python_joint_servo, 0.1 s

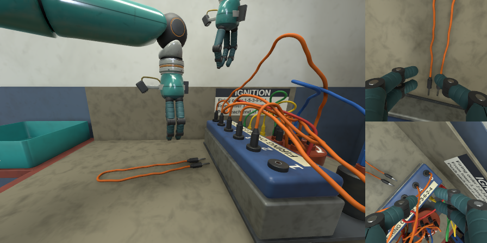R joints 124 50 -90 65 -79 87 -95, 625 -171 1168, 31 -7 -95, 67 -69 27, 25, tips 0 -21 146, 12 20 147, -12 20 146. L joints 100 29 -72 73 91 -92 -104, 517 -2 966, 0 1 -100, 98 20 0, 24, tips 0 21 145, 12 -20 146, -12 -20 146. Torso joints 469. Base. Head -4 13. Camera 201 -7 1070, 97 -7 -23, -7 -100 0
right.servo_j([2.159, 0.866, -1.565, 1.130, -1.379, 1.522, -1.656])
right.gripper.move(0.025)
right.move_thumb(0.000, -0.021, 0.146)
right.move_index(0.012, 0.020, 0.147)
right.move_middle(-0.012, 0.020, 0.146)
left.servo_j([1.751, 0.503, -1.255, 1.275, 1.586, -1.610, -1.807])
left.gripper.move(0.024)
left.move_thumb(0.000, 0.021, 0.145)
left.move_index(0.012, -0.020, 0.146)
left.move_middle(-0.012, -0.020, 0.146)
torso.move(0.469)
base.move(0.000, 0.000, 0.000)
head.move(-0.075, 0.234)

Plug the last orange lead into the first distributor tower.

right.servo_j([2.199, 0.909, -1.598, 1.154, -1.344, 1.497, -1.334])
right.gripper.move(0.026)
right.move_thumb(0.000, -0.021, 0.145)
right.move_middle(-0.012, 0.021, 0.146)
left.servo_j([1.751, 0.496, -1.257, 1.265, 1.584, -1.608, -1.810])
left.move_middle(-0.012, -0.021, 0.146)
